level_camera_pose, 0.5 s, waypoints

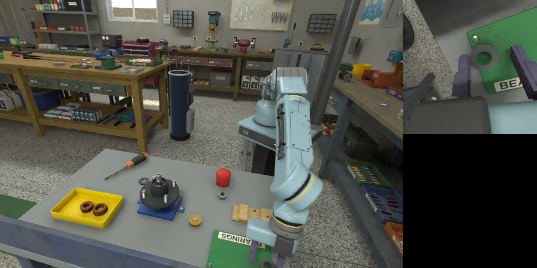R 183 474 286, -11 95 -29, -93 0 36, 48. Camera 505, 1 46 89, 100 -3 0
R546619321489595471407500536048

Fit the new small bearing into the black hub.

R546618321488595472407499536004
